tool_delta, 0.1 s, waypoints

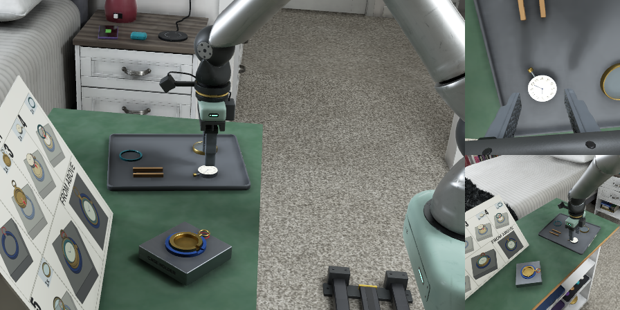R -7 657 1323, 0 100 0, -10 0 100, 51. Base. Camera 708, 3 45 90, 100 -6 0

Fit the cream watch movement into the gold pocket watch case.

R500500528500500499500 B500501500
